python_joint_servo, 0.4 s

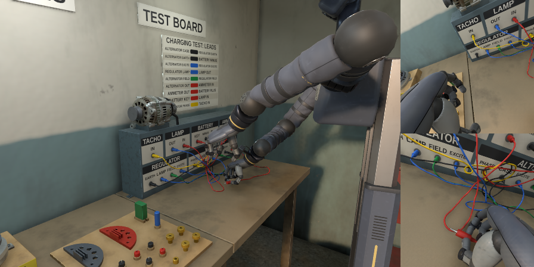R joints 34 10 -84 92 -6 -86 119, 448 54 28, 16 27 -95, 86 -50 0, 0, tips 19 37 105, 19 57 107, 7 45 63, -10 43 55, -22 42 51. L joints 19 101 -45 134 49 -32 66, 398 332 238, 0 -21 -98, -100 -1 0, 42, tips 15 -8 118, 15 -85 118, 6 -44 75, -10 -40 66, -21 -39 59. Torso joints 812. Base. Camera 145 1113 496, 38 -90 -21, -92 -39 0
right.servo_j([0.596, 0.170, -1.461, 1.601, -0.098, -1.504, 2.081])
right.gripper.move(0.000)
right.move_thumb(0.019, 0.037, 0.105)
right.move_index(0.019, 0.057, 0.107)
right.move_middle(0.007, 0.045, 0.063)
right.move_ring(-0.010, 0.043, 0.055)
right.move_little(-0.022, 0.042, 0.051)
left.servo_j([0.335, 1.755, -0.786, 2.335, 0.858, -0.567, 1.148])
left.gripper.move(0.042)
left.move_thumb(0.015, -0.008, 0.118)
left.move_index(0.015, -0.085, 0.118)
left.move_middle(0.006, -0.044, 0.075)
left.move_ring(-0.010, -0.040, 0.066)
left.move_little(-0.021, -0.039, 0.059)
torso.move(0.812)
base.move(0.000, 0.000, 0.000)

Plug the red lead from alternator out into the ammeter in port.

right.servo_j([0.596, 0.189, -1.406, 1.732, -0.056, -1.666, 2.121])
right.move_thumb(0.021, 0.060, 0.088)
right.move_index(0.024, 0.033, 0.089)
right.move_middle(0.007, 0.044, 0.064)
right.move_little(-0.021, 0.041, 0.051)
left.servo_j([0.335, 1.755, -0.785, 2.336, 0.858, -0.568, 1.148])
left.gripper.move(0.041)
left.move_index(0.015, -0.086, 0.118)
left.move_middle(0.007, -0.044, 0.074)
left.move_ring(-0.010, -0.041, 0.066)
